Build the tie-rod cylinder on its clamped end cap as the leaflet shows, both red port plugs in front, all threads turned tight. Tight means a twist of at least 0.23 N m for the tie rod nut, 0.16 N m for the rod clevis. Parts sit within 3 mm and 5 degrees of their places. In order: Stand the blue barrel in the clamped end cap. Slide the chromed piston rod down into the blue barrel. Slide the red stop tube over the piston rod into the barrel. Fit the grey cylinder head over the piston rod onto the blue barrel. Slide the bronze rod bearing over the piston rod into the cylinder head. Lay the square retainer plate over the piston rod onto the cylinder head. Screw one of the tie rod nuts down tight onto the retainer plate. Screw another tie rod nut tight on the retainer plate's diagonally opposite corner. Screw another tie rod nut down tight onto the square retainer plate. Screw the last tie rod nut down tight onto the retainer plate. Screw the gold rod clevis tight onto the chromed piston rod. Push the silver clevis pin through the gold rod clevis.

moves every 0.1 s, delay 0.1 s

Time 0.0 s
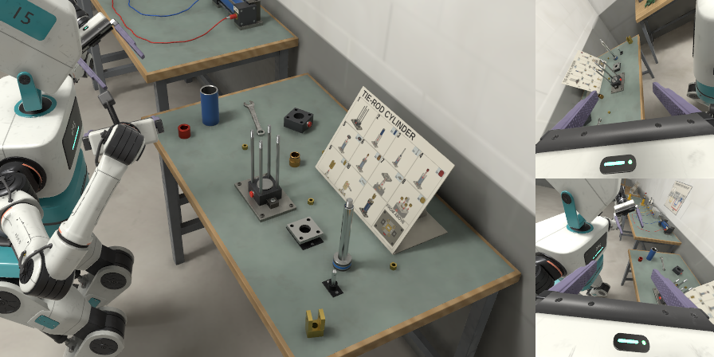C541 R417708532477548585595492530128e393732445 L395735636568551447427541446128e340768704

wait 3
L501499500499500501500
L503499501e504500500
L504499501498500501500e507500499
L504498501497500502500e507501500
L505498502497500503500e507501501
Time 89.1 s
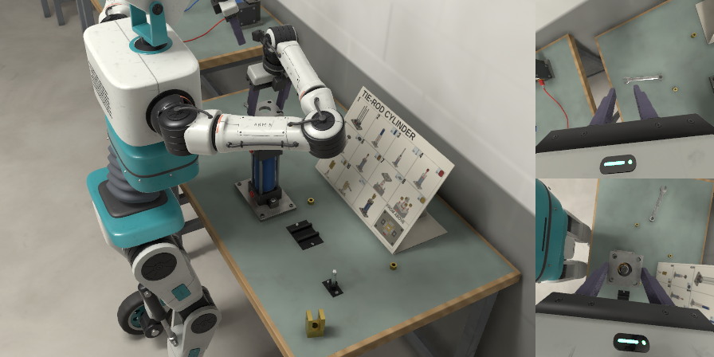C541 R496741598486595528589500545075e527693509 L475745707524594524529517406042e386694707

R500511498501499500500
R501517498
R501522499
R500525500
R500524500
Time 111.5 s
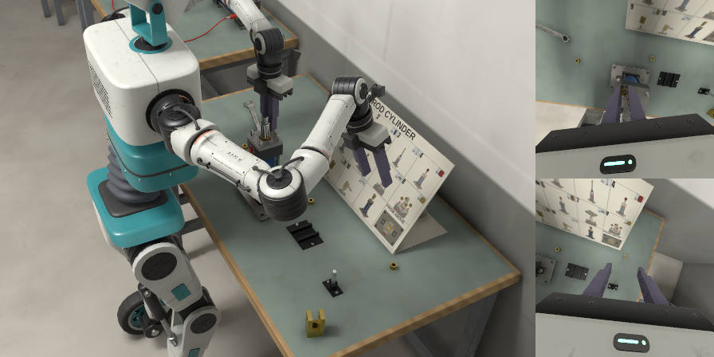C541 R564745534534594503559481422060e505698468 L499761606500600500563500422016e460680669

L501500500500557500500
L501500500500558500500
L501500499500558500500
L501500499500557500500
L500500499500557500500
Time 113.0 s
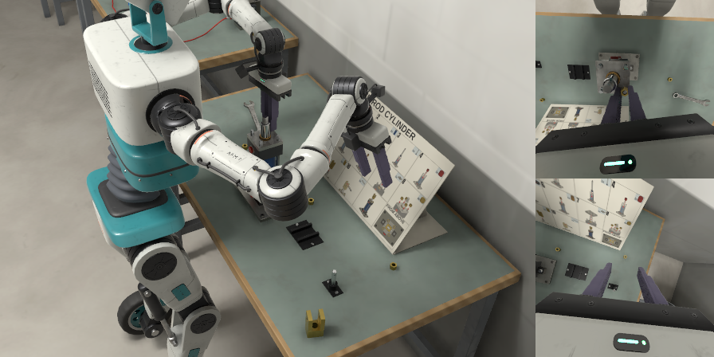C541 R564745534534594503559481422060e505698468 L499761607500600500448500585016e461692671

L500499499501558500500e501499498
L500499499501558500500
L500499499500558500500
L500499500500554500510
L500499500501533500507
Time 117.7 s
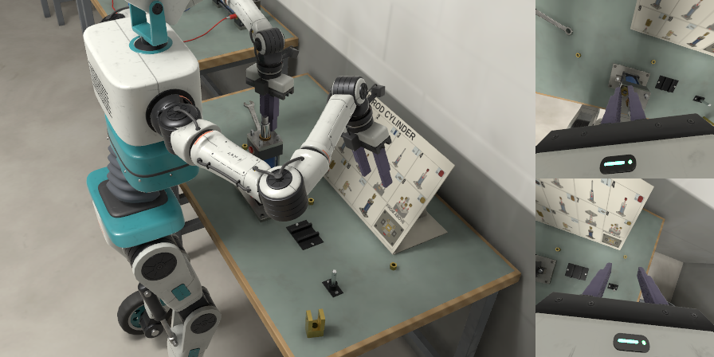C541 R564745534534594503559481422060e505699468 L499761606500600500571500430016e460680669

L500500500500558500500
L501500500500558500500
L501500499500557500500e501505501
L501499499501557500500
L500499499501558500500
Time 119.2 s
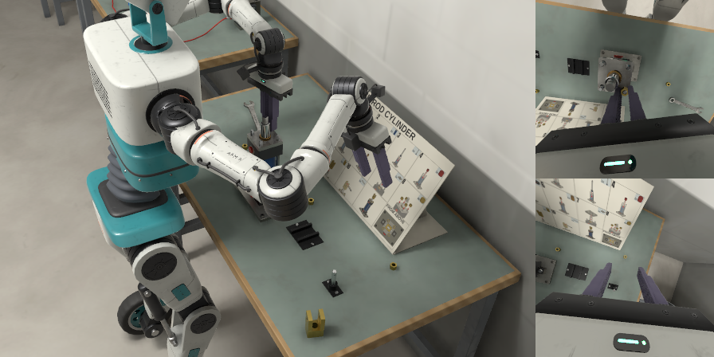C541 R564745534534594503559481422060e505698468 L499761607500600500439500579016e461693672

L500499499501558500500
L500499499500558500500
L500499499500558500500
L500499500501553500510
L500499500501533500507
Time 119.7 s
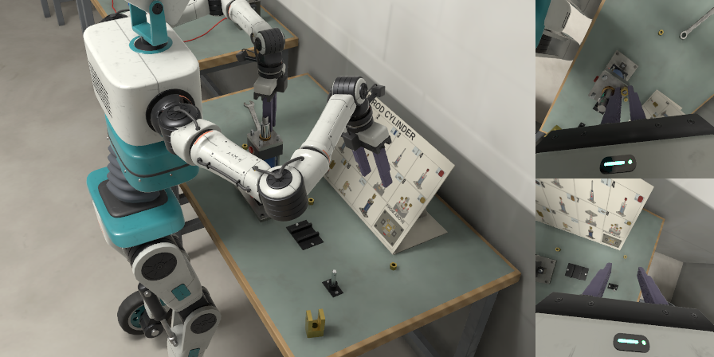C541 R564745534534594503559481422060e505699468 L499761606500600500542500591016e462695672

L500499500500512500500
hold
hold
hold
L499500499
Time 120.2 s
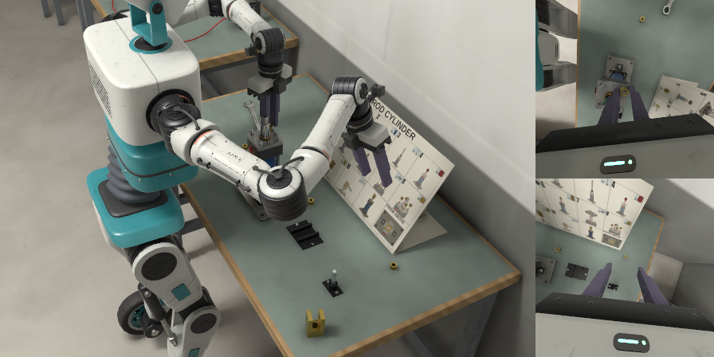C541 R564745534534594503559481422060e505698468 L499761607500600500567500574023e462695672

hold
hold
L500500499500476500500
L500500499500452500500
L500500500500443500500
L500500501500442500500e499493500
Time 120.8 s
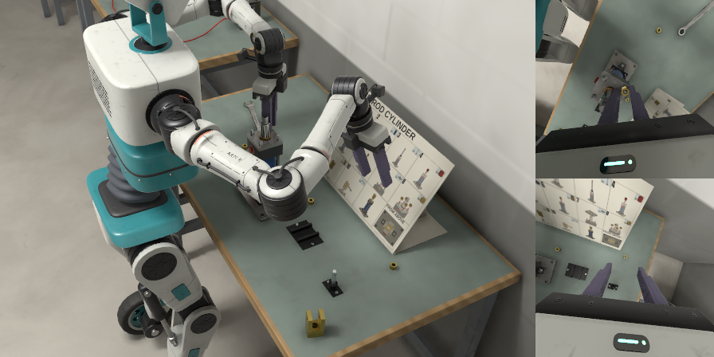C541 R564745534534594503559481422060e505699468 L499761606500600501527499596023e462695671

L500500501499442500500
L501500500499442500500
L500501500500442500500
L500500500500442500500
L500500500500443500500
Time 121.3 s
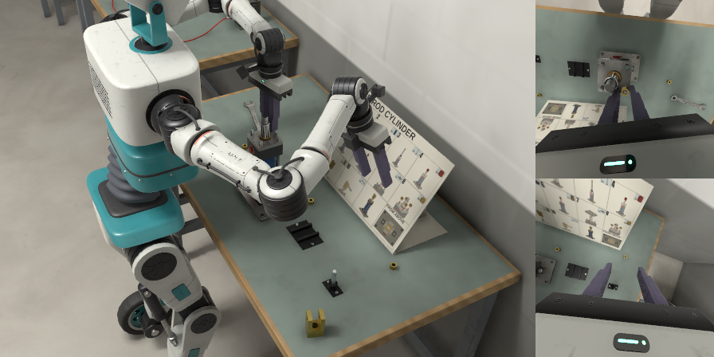C541 R564745534534594503559481422060e505699468 L499761606500600500426500568023e461692671

L500500500500443500500
L500500500500442500500e499491499
L500500500500442500500
L500500500500443499500
L500500500500443499500
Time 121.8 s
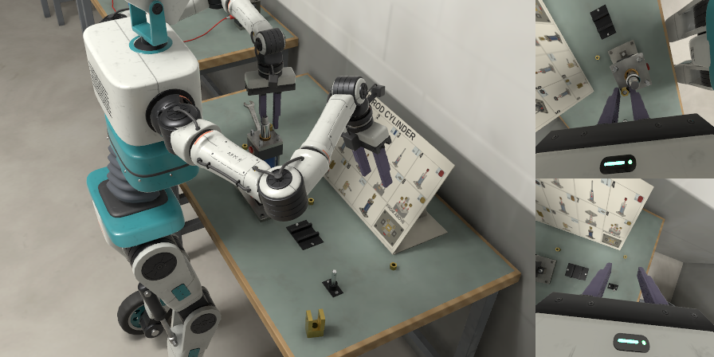C541 R564745534534594503559481422060e506698468 L499761606500600501406500466023e461688671

L500499500499442500500
L501500499499442499500
L504500497499442499500
L501500499500442500500
L500500500500442500500e499488496
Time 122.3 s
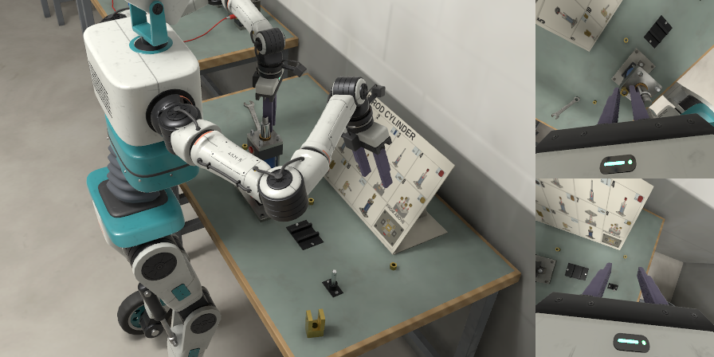C541 R564746534534594503559481422060e505699468 L499760606500600500487500401023e461685670

L499500500500443500500
L500500500500443499500
L500500500500442500500
L500500500500442500500
L500500500500447500477
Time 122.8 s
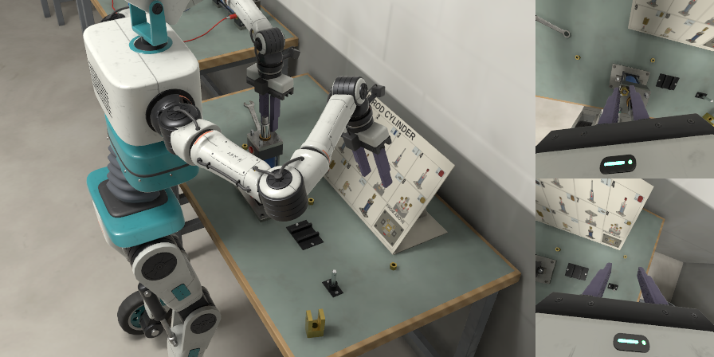C541 R564745534534594503559481422060e505698468 L499761606500600500582500443023e460679669

L500500500500467500500
L500500500500488500500
hold
hold
hold
L500500500500504500500
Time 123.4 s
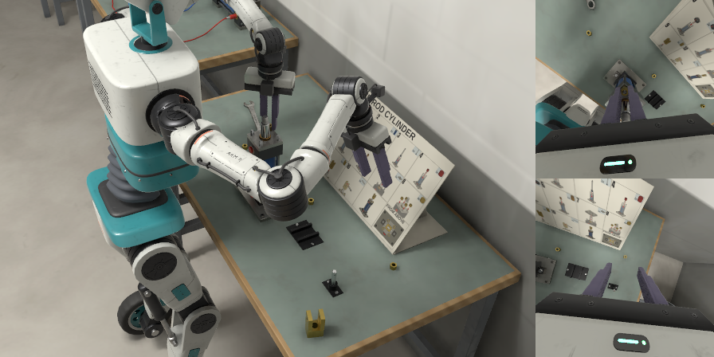C541 R564745534534594503559481422060e505698468 L499761606500600501598500480016e459677668

L500500500500524500500
L500500500500546500500
L500500500500556500500
L500500500500557500500
L500500500500558500500
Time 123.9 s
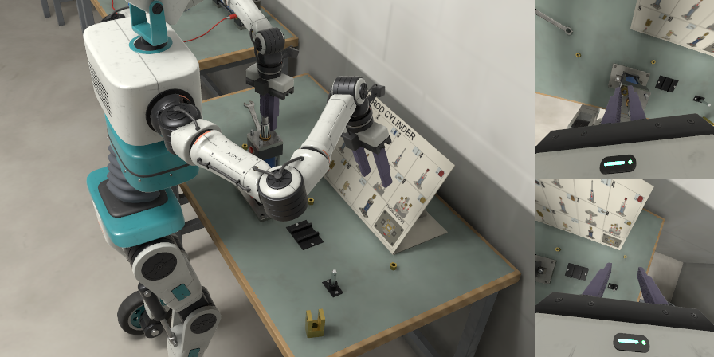C541 R564745534534594503559481422060e505698468 L499761606500600500571500430016e460680669

L500500500500558500500
L500500499500557500500
L501500499500557500500e501504500
L501500499501558500500
L500500499501558500500
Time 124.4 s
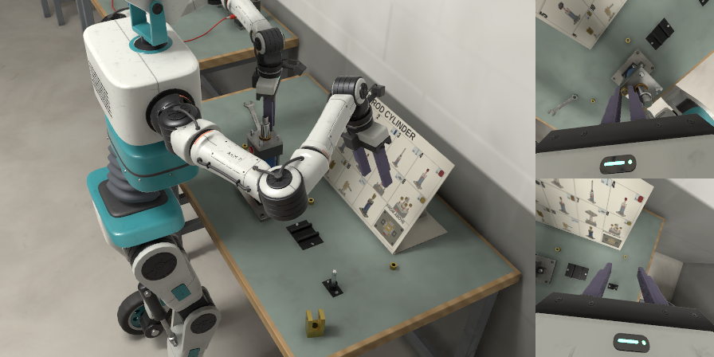C541 R564745534534594503559481422060e505698468 L499761606500600500471500404016e460685671

L500500499500557500500
L500499499500557500500
L500499499500558500500
L500499499500558500500
L500499499500558500500
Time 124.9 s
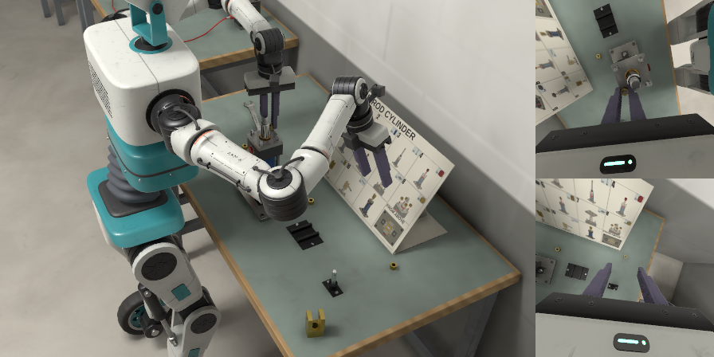C541 R564745534534594503559481422060e505699468 L499761607500600500402500482016e461689671

L500499499500558500500
L500499499500557500500
L500499499501557500500
L500499499501558500500
L500499499500558500500e501502499
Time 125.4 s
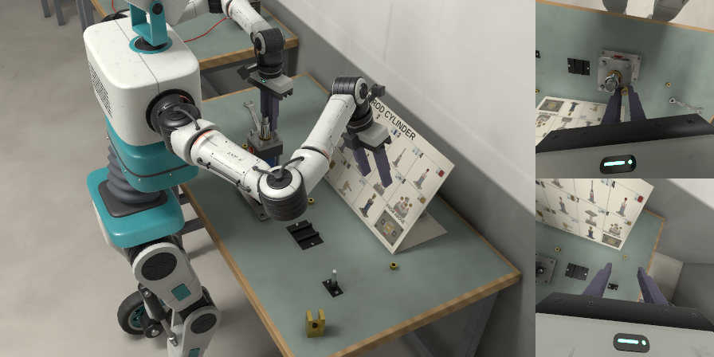C541 R564745534534594503559481422060e505699468 L499761607500600500439500579016e461693672

L500499499500557500500
L500499499500557500500
L500499499501558500500
L500499499501554500510
L500499500500533500507
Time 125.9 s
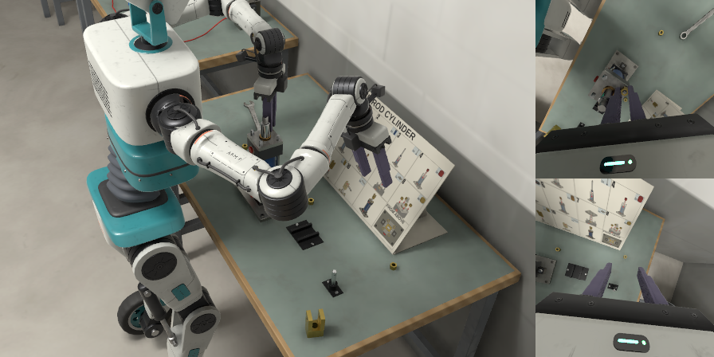C541 R564745534534594503559481422060e505698468 L499761606500600500542500591016e462695672

L500499500500512500500
hold
hold
hold
hold
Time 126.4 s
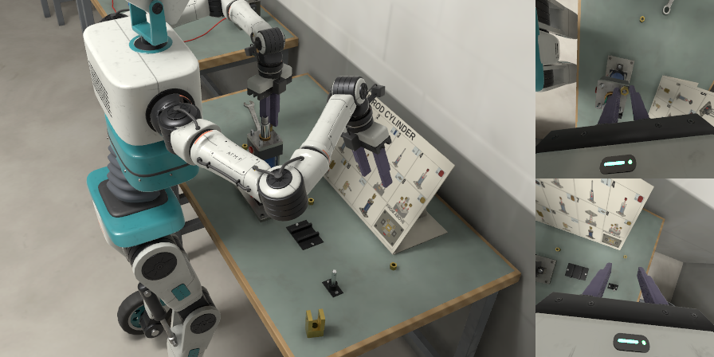C541 R564745534534594503559481422060e505698468 L499760606500600500567500574023e462696672

hold
hold
L500500500500476500500
L500500500500451500500
L500500500500443500500e499493500
L500500499500443500500
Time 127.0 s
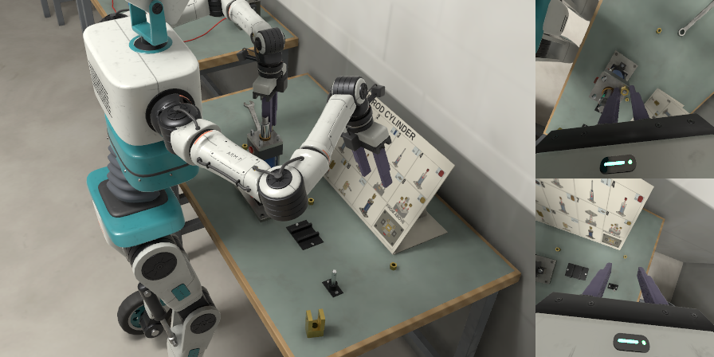C541 R564745534534594503559481422060e505698468 L499761606500600500526500597023e462695672

L500500500500442500500
L501500499500442500500
L500500499500442500500
L500500500499442499500
L500500500499443499500
